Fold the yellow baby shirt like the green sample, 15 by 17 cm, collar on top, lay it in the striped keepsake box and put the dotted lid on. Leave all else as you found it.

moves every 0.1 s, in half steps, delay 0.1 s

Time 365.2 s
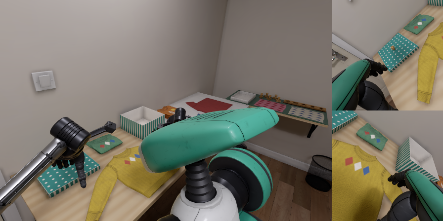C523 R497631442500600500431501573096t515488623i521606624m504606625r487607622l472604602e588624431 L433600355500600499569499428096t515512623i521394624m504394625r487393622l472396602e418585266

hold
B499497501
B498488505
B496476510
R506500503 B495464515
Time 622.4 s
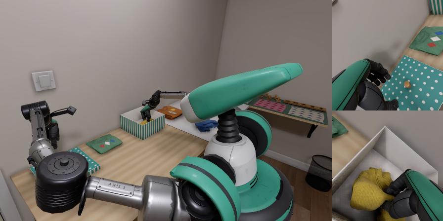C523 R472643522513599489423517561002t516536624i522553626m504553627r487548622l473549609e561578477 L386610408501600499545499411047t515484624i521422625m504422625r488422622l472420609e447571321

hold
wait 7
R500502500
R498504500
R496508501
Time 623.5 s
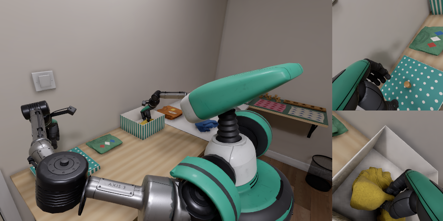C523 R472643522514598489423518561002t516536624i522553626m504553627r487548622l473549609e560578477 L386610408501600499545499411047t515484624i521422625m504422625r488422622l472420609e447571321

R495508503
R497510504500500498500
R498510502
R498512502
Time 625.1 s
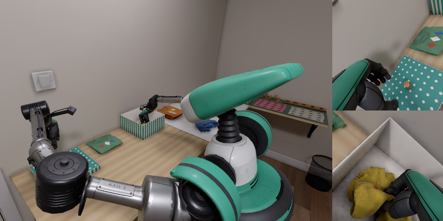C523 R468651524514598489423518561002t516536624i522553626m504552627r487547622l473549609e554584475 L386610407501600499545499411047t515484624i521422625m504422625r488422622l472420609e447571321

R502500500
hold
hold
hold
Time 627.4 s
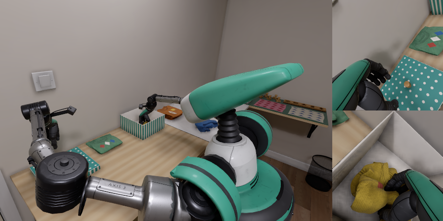C523 R470651523522596483425528559034t515525624i521573624m504574624r487572621l472573609e549586472 L386610407501600499545499411047t515484624i521422625m504422625r488422622l472420609e447571321

R505506497t502522493i499490499
R505502497t501509497i500494499m500495499r500497500l500497500
R504494499t500498502i500499501m500497501r500496500l500496500
R502486500t499494503i500501501m500499501r500496500l500496500
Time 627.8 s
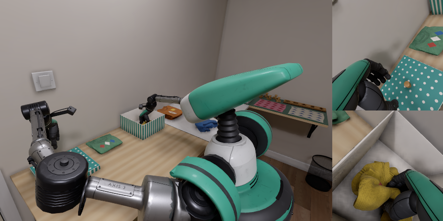C523 R471652523523596482425529559008t517544619i521565623m504568623r487569621l472570609e549586472 L386610408501600499545499411047t515484624i521422625m504422625r488422622l472420609e447571321

R500476500502500500500t499493503r500496500l500497500
R498466500502500502500m500499500r500496500l500497500
R500460500501500504500t499495502i500501501
R500458500501500504500i500502501m500500501r500499500
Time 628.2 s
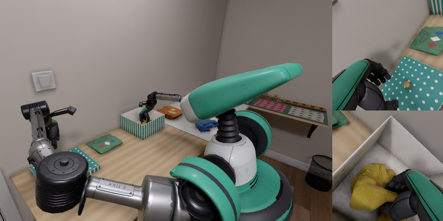C523 R470646523522596483424528559015t516536622i520566624m504567624r487564621l472566609e550584473 L386610408501600499545499411047t515484624i521422625m504422625r488422622l472420609e447571321

R500460502504500503500t500497501
R498464502r500499500l500499500
R498472500502500502500m500499500
R498480500
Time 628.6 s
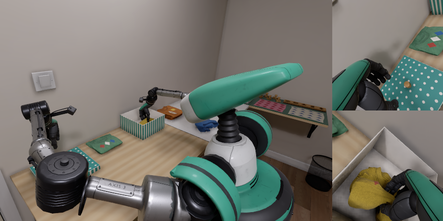C523 R470639523521597485424526560020t515533624i521568625m504567625r487563621l472565609e552581474 L386610408501600499545499411047t515484624i521422625m504422625r488422622l472420609e447571321

Rt500499501
hold
Rt500499500l500499500
Rt500492500i500502500m500504500r500509500l500508500
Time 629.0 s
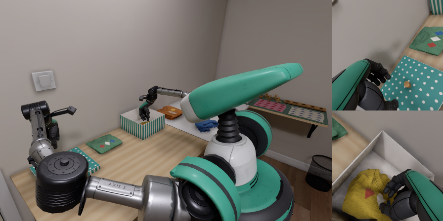C523 R470637523520597485424525560021t515532624i521568625m504566625r487562621l472565609e552580474 L386610408501600499545499411047t515484624i521422625m504422625r488422622l472420609e447571321

Rt500491500i500504500m500505500r500510500l500510500
Rt500492500
hold
hold
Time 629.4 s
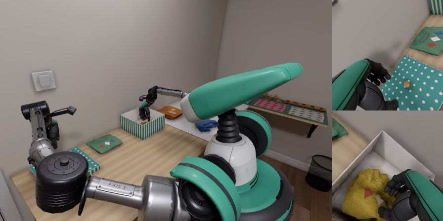C523 R470637523520597485424525560033t515523624i521571625m504571625r487572621l472574609e552580474 L386610408501600499545499411047t515484624i521422625m504422625r488422622l472420609e447571321

hold
R502498500
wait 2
Rt500495500i500504500m500505500r500504500l500504500
R498500500
R498502502r500504500
R495502503498500498500
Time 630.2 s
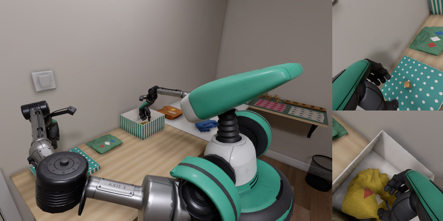C523 R470637523520597485424525560041t515519624i521575625m504575625r487575622l472577609e552580474 L386610408501600499545499411047t515484624i521422625m504422625r488422622l472420609e447571321

R495504505497500495500
R493504503
R493504503498500498500
R496506501498500498500
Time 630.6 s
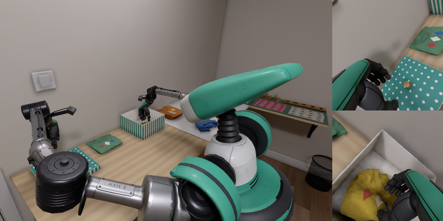C523 R469638524522596483424528559043t515518624i521576625m504576625r487577621l472578609e547582471 L386610408501600499545499411047t515484624i521422625m504422625r488422622l472420609e447571321

R498508502
R500508502
R500510500
R500510500
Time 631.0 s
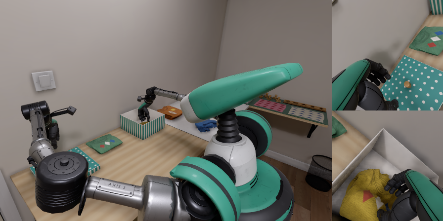C523 R468640525523596482425529559043t515518624i521576625m504576625r487577621l472578609e543584469 L386610408501600499545499411047t515484624i521422625m504422625r488422622l472420609e447571321

R500512500
R500510500
R500510500
R502510500
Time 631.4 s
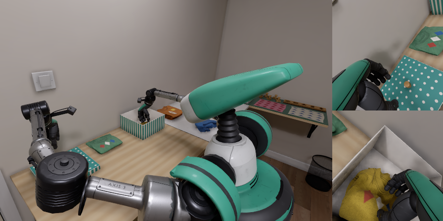C523 R468642524523596482425529559043t515518624i521576625m504576625r487577621l472578609e543585469 L386610408501600499545499411047t515484624i521422625m504422625r488422622l472420609e447571321

R502512500
R500512500
R500512500
R500512498
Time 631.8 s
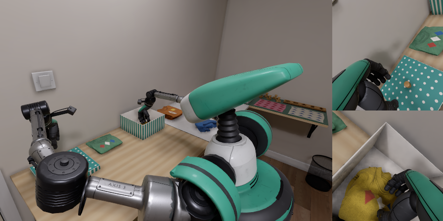C523 R468644525523596482425529559043t515518624i521576625m504576625r487577621l472578609e543586469 L386610408501600499545499411047t515484624i521422625m504422625r488422622l472420609e447571321

R500510500
R500510500
R500510500
R502510500
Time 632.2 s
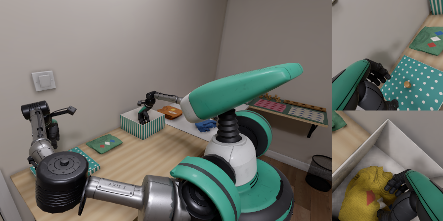C523 R468647525523596482425529559043t515518624i521576625m504576625r487577621l472578609e543587469 L386610408501600499545499411047t515484624i521422625m504422625r488422622l472420609e447571321

R500506500
hold
R500500498
hold
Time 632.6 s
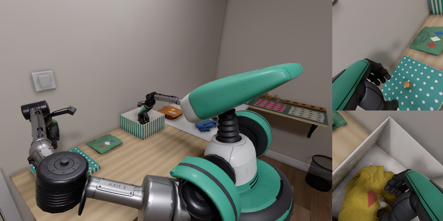C523 R468648525523596482425529559044t515517624i521576625m504576625r487577621l472578609e543588468 L386610408501600499545499411047t515484624i521422625m504422625r488422622l472420609e447571321

hold
hold
R500500500
R500502500
hold
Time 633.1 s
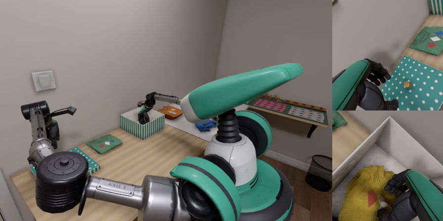C523 R468648525523596482425529559044t515517624i521576625m504576625r487577621l472578609e543588469 L386610408501600499545499411047t515484624i521422625m504422625r488422622l472420609e447571321

R500502500
R500502500
Rt500500501
R502502500i501501500
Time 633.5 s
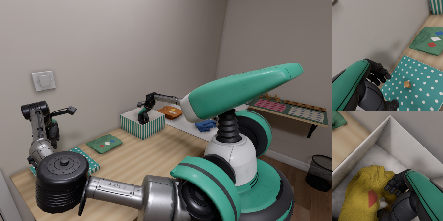C523 R468649525523596482425529559044t515517624i521576625m504576625r487577621l472578609e543588468 L386610408501600499545499411047t515484624i521422625m504422625r488422622l472420609e447571321

hold
hold
hold
Rt501500499
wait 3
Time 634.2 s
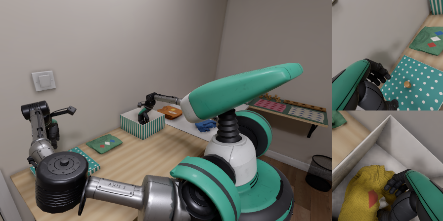C523 R468649525523596482425529559044t515517624i521576625m504576625r487577621l472578609e543588469 L386610408501600499545499411047t515484624i521422625m504422625r488422622l472420609e447571321

Ri499500500
Rt500499500i499501500m500502500r500501500l500502500
R498500500t500493500i499508500m500507500r500507500l500507500
R498500500500500502500t500486500i500515500m500512500r500512500l501510500
R498502500502500502500t500483500i500522499m500516500r500516500l501512498
R500500502503500505500t500486500i500523498m500515500r500514500l501510497
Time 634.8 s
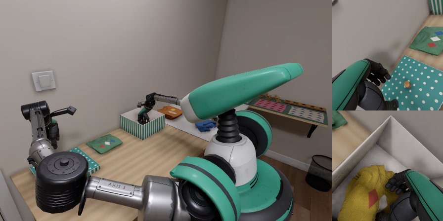C523 R468649525522596482424528559062t515508624i521586626m504585625r487586622l472587609e543589468 L386610407501600499545499411047t515484624i521422625m504422625r488422622l472420609e447571321

R498500502503500505500t500490500i500519497m500513500
R498502502503502505500t500492499i501513497m500510499
R496504501503500505500
R498502502503500505500t499500500i501500500
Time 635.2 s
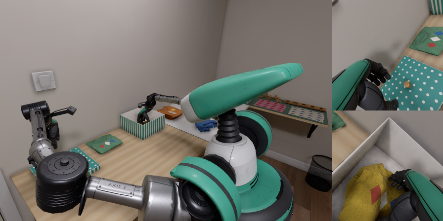C523 R467650525519597485424524560093t515495624i521607623m504599625r487597622l473595606e546588471 L386610408501600499545499411047t515484624i521422625m504422625r488422622l472420609e447571321

R498500502503500505500t500502500i500492502
R500500502503500505500i500490503
R497500504503500505500i500491502m499500500
R498502502503500505500m499500501
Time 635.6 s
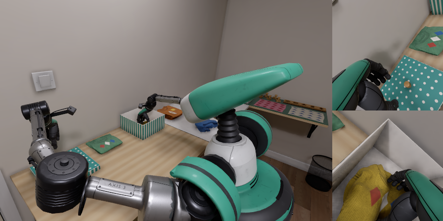C523 R467650525516598488423520560089t515497624i521600625m504600625r487597622l473595606e549587473 L386610408501600499545499411047t515484624i521422625m504422625r488422622l472420609e447571321

R498502502503500505500m500498501
R500502502503500505500m500497500
R498502502503500505500m500497500
Rm500498500
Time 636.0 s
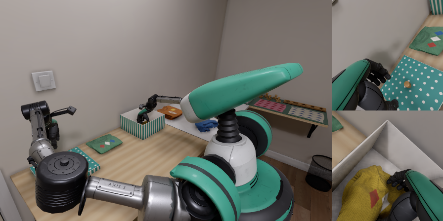C523 R466651526513599490422516561086t515497624i521597625m504598625r487597622l473595606e551587474 L386610408501600499545499411047t515484624i521422625m504422625r488422622l472420609e447571321

R500502500502500502500
R500502500t500500501
hold
R500502500
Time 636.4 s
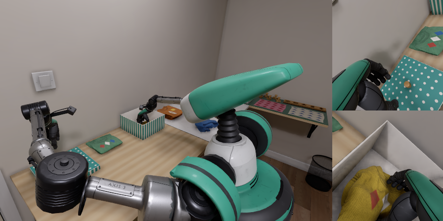C523 R466651526511599491422514561086t515496624i521597625m504597625r487597622l473595606e553587475 L386610408501600499545499411047t515484624i521422625m504422625r488422622l472420609e447571321

hold
R500500500
Rt500501500
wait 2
R500498500
R500494500m501501500
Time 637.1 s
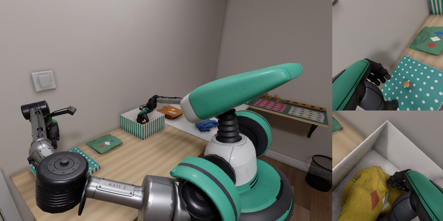C523 R466651526511599491422514561085t515497625i521597625m504597625r487597622l473595606e552587474 L386610408501600499545499411047t515484624i521422625m504422625r488422622l472420609e447571321

R502488500
R502482500
R502476500
R500472500m499500500
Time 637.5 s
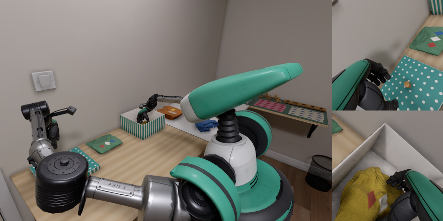C523 R466648526511599491422514561086t515497625i521597625m505597625r487597622l473595606e553586475 L386610408501600499545499411047t515484624i521422625m504422625r488422622l472420609e447571321

R502470500
R502468500
R502468500
R502472500
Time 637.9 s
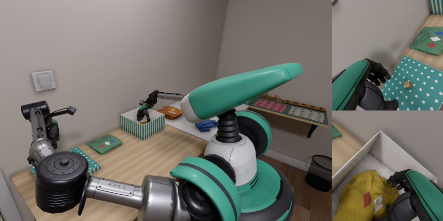C523 R466642527511599491422514561085t515497625i521597625m504597625r487597622l473595606e554584475 L386610408501600499545499411047t515484624i521422625m504422625r488422622l472420609e447571321

R504474503
R505474505
R509472508
R514472511
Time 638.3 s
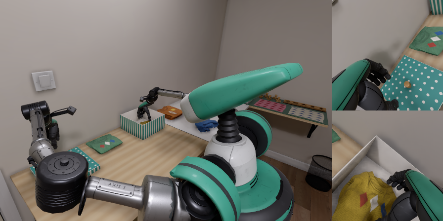C523 R467637527511599491422514561085t515497625i521597625m504597625r487597622l473595606e554582475 L386610408501600499545499411047t515484624i521422625m504422625r488422622l472420609e447571321

R518470513
R520468516
R521468518
R523472520
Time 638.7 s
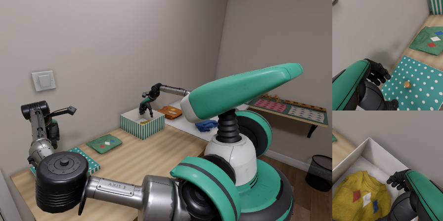C523 R470631530511599491422514561085t515497625i521597625m504597625r487597622l473595606e556579476 L386610408501600499545499411047t515484624i521422625m504422625r488422622l472420609e447571321

R522472522
R522472522
R523474520
R521476518
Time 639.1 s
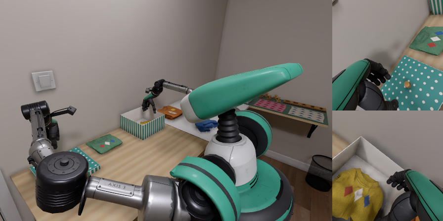C523 R475625535511599491422514561085t515497625i521597625m504597625r487597622l473595606e558578476 L386610408501600499545499411047t515484624i521422625m504422625r488422622l472420609e447571321

R520480516e506486499
R516482513
R512486510
R509492508
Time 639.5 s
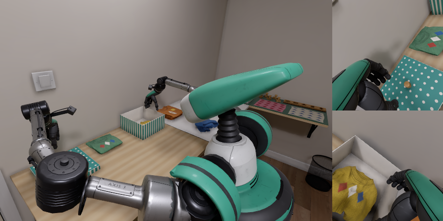C523 R479621538511599491422514561085t515497625i521597625m504597625r487597622l473595606e559575476 L386610408501600499545499411047t515484624i521422625m504422625r488422622l472420609e447571321

hold
hold
hold
R498500498i500498500m500499500r500499500l500495502
R495502495502500502500t500506500i500493500m500493500r500493500l499485503
